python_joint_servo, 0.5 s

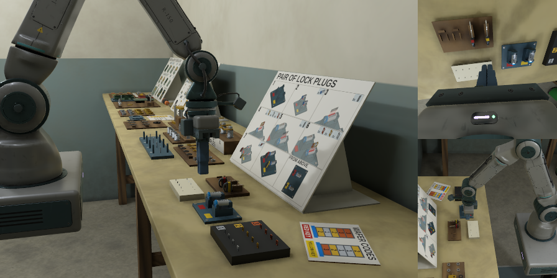R joints -3 20 -15 128 -1 32 -10, 436 -87 66, 0 -10 -99, 1 -99 10, 1. Torso joints 503. Camera 205 -948 331, 27 94 -22, 96 -27 0
arm.servo_j([-0.058, 0.341, -0.260, 2.230, -0.024, 0.566, -0.177])
arm.gripper.move(0.001)
torso.move(0.503)

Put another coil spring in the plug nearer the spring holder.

arm.servo_j([-0.131, 0.441, -0.422, 2.167, -0.179, 0.504, -0.103])
arm.gripper.move(0.000)
